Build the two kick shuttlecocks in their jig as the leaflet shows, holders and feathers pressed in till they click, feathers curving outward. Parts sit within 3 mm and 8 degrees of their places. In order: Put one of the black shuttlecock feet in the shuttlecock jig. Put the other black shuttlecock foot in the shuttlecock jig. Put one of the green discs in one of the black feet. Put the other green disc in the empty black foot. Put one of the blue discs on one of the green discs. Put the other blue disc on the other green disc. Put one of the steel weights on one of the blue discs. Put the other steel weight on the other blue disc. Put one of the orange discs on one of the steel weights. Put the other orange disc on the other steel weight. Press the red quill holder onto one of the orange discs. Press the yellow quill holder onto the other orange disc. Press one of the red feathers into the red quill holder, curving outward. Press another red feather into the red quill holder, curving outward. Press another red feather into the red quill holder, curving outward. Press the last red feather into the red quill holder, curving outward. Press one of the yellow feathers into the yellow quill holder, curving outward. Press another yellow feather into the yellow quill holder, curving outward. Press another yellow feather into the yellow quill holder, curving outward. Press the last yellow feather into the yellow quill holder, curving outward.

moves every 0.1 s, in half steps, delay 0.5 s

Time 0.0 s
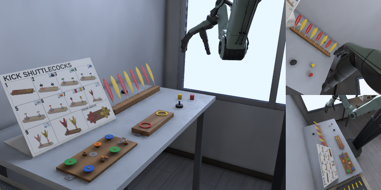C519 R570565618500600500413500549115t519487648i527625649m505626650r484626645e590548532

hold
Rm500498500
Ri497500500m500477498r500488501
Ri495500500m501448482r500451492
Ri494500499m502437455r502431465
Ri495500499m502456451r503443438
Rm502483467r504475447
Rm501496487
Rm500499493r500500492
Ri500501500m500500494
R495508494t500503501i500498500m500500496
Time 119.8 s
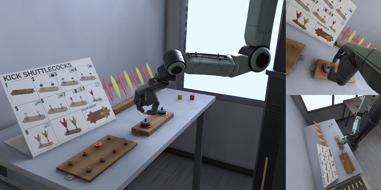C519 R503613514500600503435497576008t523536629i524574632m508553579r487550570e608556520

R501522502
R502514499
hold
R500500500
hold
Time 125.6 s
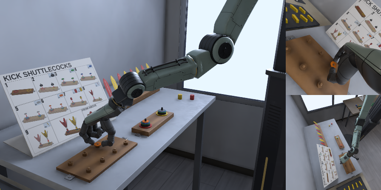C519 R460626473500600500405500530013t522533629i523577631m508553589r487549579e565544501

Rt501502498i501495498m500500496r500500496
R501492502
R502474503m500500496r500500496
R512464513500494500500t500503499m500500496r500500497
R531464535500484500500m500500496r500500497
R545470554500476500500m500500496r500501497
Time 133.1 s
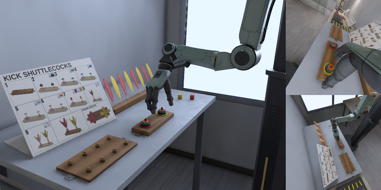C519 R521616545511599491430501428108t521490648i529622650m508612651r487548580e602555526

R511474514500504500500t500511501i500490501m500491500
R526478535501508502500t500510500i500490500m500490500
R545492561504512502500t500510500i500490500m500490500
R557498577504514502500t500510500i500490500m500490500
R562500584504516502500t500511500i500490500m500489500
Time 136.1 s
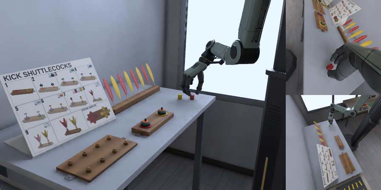C519 R568621611500600500406500467034t519530648i530582650m508583650r487548580e606553542

Rt500501500i500499500m500499500
Rt500504500i500496500m500495500
hold
Rt500504500i500496500m500495500
Rt500503500i500496500m500495500
Rt500503500i500496500m500495500
Rt500503500i500496500m500495500
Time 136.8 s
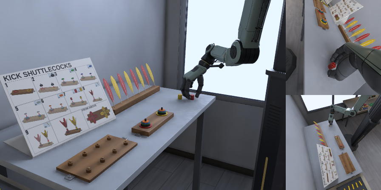C519 R568624611500600501406500467033t519530648i530582650m508582650r487548580e606553542

Rt500503500i500496500m500495500
Rt500501500i500496500m500498500
Rt500499500i500495500m500501500
Rt501511497i499496498m500495497r500500498
Rt502523493i499492497m500489495r500500496
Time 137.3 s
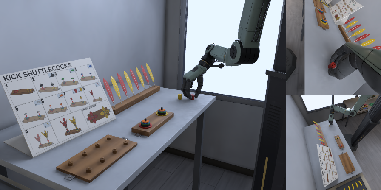C519 R568624611500600501406500467019t520536648i530575650m508573650r487548580e606553542

R500498500t502520494i499494497m500491496
R499482498t502519494i499491497m499491496r500500496
R494466492t502520494m499490496r500500497
R477460472r500500497
R459464451t502523492i497489496m500488495r500501497
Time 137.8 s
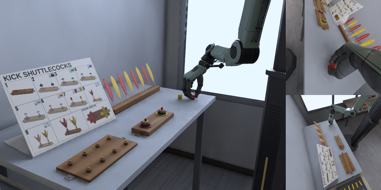C519 R568624611500600501406500467015t520537648i530572650m508571649r487548579e606553542

R444476434t502525490i497487495m500487494r500501497
R435484426t503528489i497486495m499485493r500501497
R433488423r500501497
R433488423
R434488422i498485494r500501498
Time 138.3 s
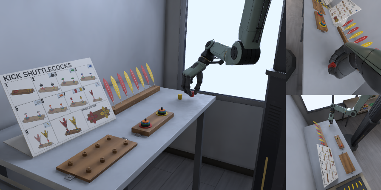C519 R565617607500600501406500467013t520539648i531572650m508571649r487549573e606554536

R433488420
R436488418
R438488416
R441488417
R442488416
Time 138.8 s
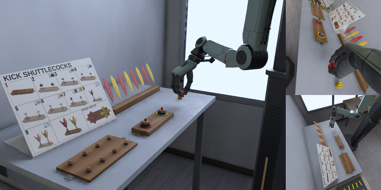C519 R549613589501600501406501467012t520540648i531572650m507570649r487550569e608556524

R446488413
R447488412
R449488411
R451488410
R452486409
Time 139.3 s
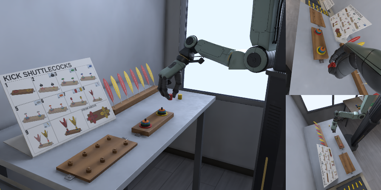C519 R531610566501600501406502467012t520540648i532571649m507570649r487551568e614555515

R454486407497498502500
R455488409
R456488413
R464494427
R472500446
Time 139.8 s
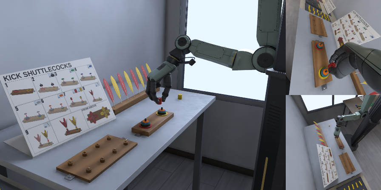C519 R517606542501600501406502467012t520540648i532571649m507570649r487551568e619555515

R483512468
R491518484
R496514495
Rt501521492i497489496m500490495r500501499
Rt500519494i497490497m500491496
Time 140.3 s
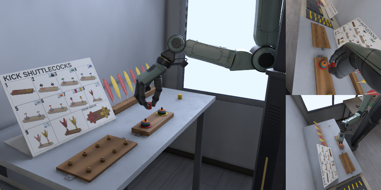C519 R506603518501600501406501466012t520540648i532571649m507570649r487551568e616555519

hold
Rt501519494
hold
R500502500t502521493r500500501
R500510500500496503500
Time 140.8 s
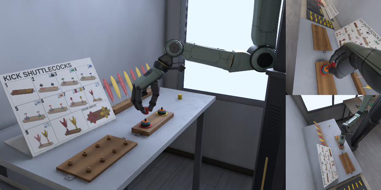C519 R503606513500600500406500466012t520540648i531571649m508570649r487551567e615555520

R498518501498494504500t502522493i498489496m500490496
R498520501500494503500t502522492
R498520501t502523492i498488495m500489495
R498518501
R500516500498500501500
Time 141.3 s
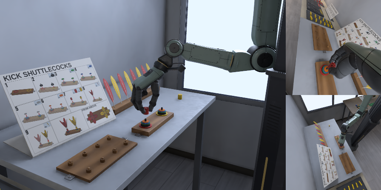C519 R503606513500600500406500466013t520539648i531572650m508570649r487552567e615555520

R500516500t502524491m499488494
R500520500t502525491
R502522499t503528489i497486495m499487494
R502524499t503529489
R500524500
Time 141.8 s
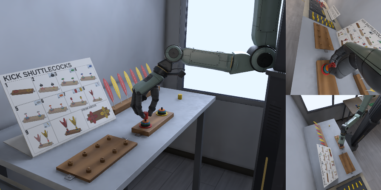C519 R502612513498600499407498462013t520539648i531572649m509570650r487552568e615555520

R500516500
hold
hold
R500510500
R500504500
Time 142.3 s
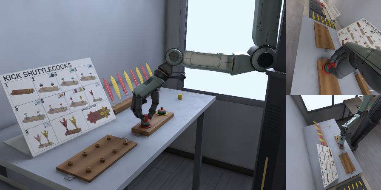C519 R502615513497600499407497462012t520539648i531571649m509570649r487552568e615555520

R500500500i498486495m498486494
R500496500
R500496500
R500496500
R500496500t502525491i497488496m500488494
Rt501519494i498491497m501491496r500500499
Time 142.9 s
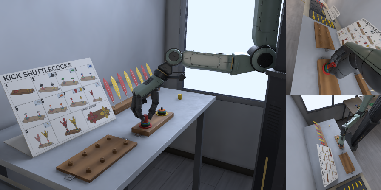C519 R503614513498600499407497462012t520539648i531572649m508570649r487552568e615555520

hold
hold
Rm499490495
Rt502521493i497490497r500500501
R500502500
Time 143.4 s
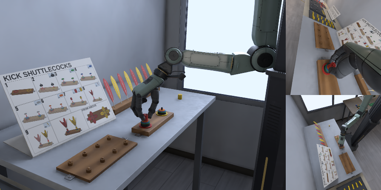C519 R503614513498600499407497462012t520540648i531572650m507570649r487552567e615555520

R500506500t502522492i498489496m500489495
Rt502523492
R500502500i498488496
R500502500t502524491
Rt502525491i497488496
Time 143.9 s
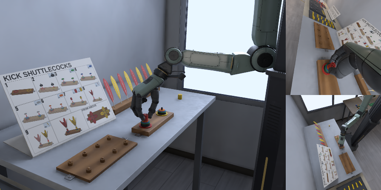C519 R502614513498600499407497462013t520539648i531572650m508570649r487552567e615555520

Rm499488494
Rt502526490i498487495
hold
Rt502529489i497486495m499487494
Rt501519494i498491497m499491496
Rt500505499i499498499m500498499
Rt500499500i500501500m500501500
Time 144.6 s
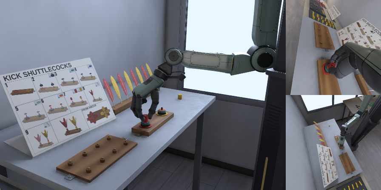C519 R503614513498600499407497462013t520539648i531572650m509570649r487552568e615555520

hold
Rt500500499i500501500m500501500
Rt500499500
Rt500497500i500504500m500504500
Rt500493500i500508500m500511500r500498504
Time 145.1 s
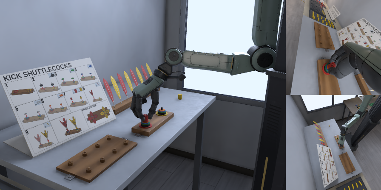C519 R503614513498600499407497462015t520538649i531573650m508571650r487552568e615555520

Rt499491500i500509500m500513500r500499506
Rt499495500m500508500r500499506
Rm500502500r500499506
Rr500498505
Rr500499504
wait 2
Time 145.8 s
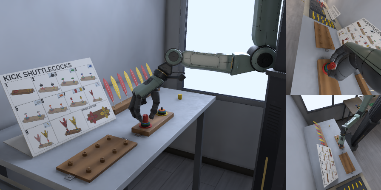C519 R502615513498600499407497462036t520528648i531583650m508584650r487550573e615555520

Rr500500501
R501494502
R502478503
R507466512
R520466537502502499500
R533476565502504499500
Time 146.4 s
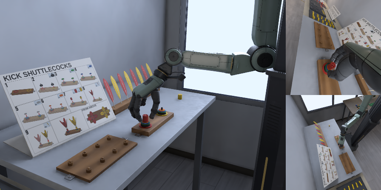C519 R502614513498600499407497462036t519528648i531584650m508584649r487549579e615555520

R541490582499504498500
R545502591499504498500
R546506595502506499500
R546506595503506498500
R547506594502504496500
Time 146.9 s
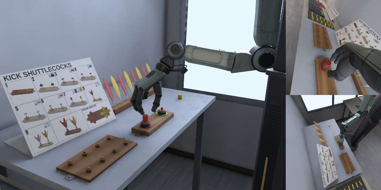C519 R506608519498600499407498463036t519528648i531584650m508584649r487549580e617555519

R547506594500504497500
R546506595502506499500
R546504595503506498500
R547504594502504496500
R547506594502504496500
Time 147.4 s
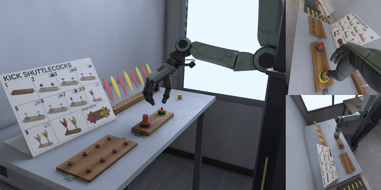C519 R518608544498600499405498468036t519528648i531584650m508584649r487549580e620555515

R546506595502506496500
R546504595
R546504595502504499500
R546504595503506498500
R547504594502506496500
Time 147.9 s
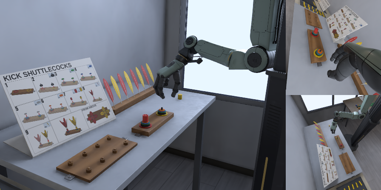C519 R531609570498600499404498472036t519528648i531584650m508584649r487549580e613555516

R545506591500506497500
R540510580500504497500
R529516563
R517524537
R508526514502502499500
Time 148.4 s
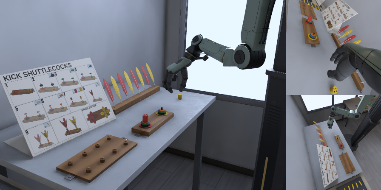C519 R544610596499600499403499477036t519528648i531584650m508584649r487549580e606555527

R502514503
R500504500
hold
hold
R498516501502500499500
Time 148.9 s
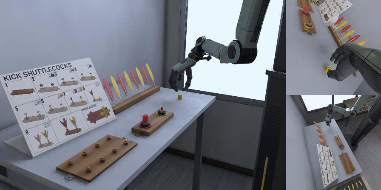C519 R552616613500600499402499479036t519528648i531584650m508584649r487549580e603553542

R498534501
R499538498t500505500i499498500m500498500r500500499
R500532500t500499500i499500500m500501500r500499500
R500520500t500505500i500497500m500498500r500500499
Rt500499500i501500500m500499500r500500501
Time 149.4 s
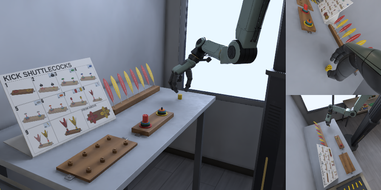C519 R552617613500600500402500480036t519528648i531584650m508584649r487549580e603553542

Rm500499500
Ri500501500
Rt500501500i500499500m500499500
Rt500504500i500496500m500496500
Ri500496500m500496500
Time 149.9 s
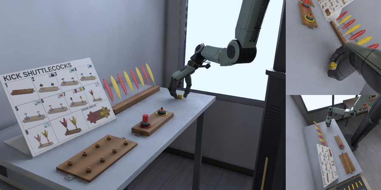C519 R552625613500600500402500480032t519531648i531582650m508583650r487549579e603553543

Rt500504500i500495500m500496500
Rt500503500i500495500m500496500
Rt500503500i500495500m500496500
Rt500503500i500495500m500496500
Rt500503500i500495500m500496500
Rt500501500i500495500m500495500
Rt500504499i499498499m500498499r500500499
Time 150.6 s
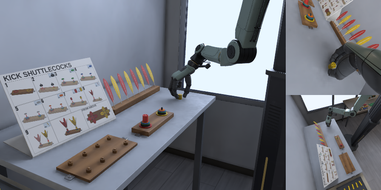C519 R552625613500600500402500480025t520534648i531578650m508578650r487549580e603553542

Rt501517495i498493497m499494497r500500497
Rt503529489i497489495m499490494r500500496
R500496500t503530489i498486495m499487494r500500496
R499482498500498500500i498485494r500500497
R497466492500496500500m499486494r500500497
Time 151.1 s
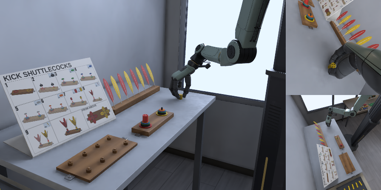C519 R552624613500600500402500480016t520536649i531571650m508572650r487549580e603553542

R486460471500486500500r500500497
R475462446500476500500r500501497
R468470429500468500500r500501497
R464478422500464500500
R465482419497464500500i496486495r500501497
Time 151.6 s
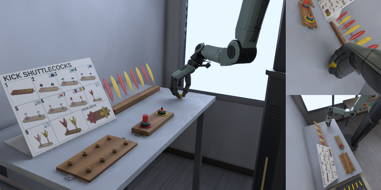C519 R552623613500600500402500479012t520540648i531571650m508572649r487549575e603553542

R465484419497464500500
R463484420498464501500
R463482420498464501500r500501499
R464482417497464500500
R464484417497464500500
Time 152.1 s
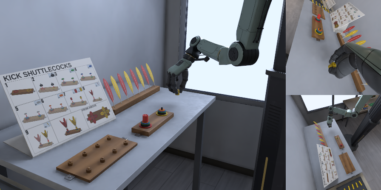C519 R545613598500600501410501457011t520541648i532570649m507572649r487550570e603554536

R463484420497464502500
R463482420497464502500
R463482420497464500500
R464484425497464500500
R470488435498470501500
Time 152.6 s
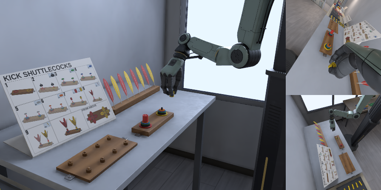C519 R536609575501600501430502429011t520541648i531571650m507572649r487551568e602555530

R476496451498478501500
R486508468497486500500
R494518485
R496514495498498501500
hold
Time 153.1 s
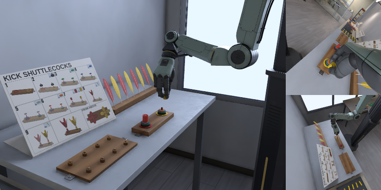C519 R526604553501600501458501409011t520541648i531571650m507572649r487551568e599555529

R500500500498500501500t501527489
hold
hold
R498504501498496501500
R498508501496490501500
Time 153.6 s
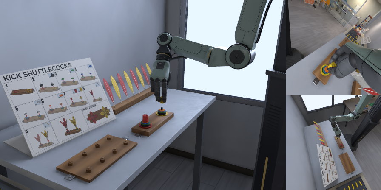C519 R522606545501600501469501405011t520541648i531571650m507572649r487551568e597555528

R498512501493486500500
R498516501492484499500
R500518503494486499500
R500516503496492501500
R500516500
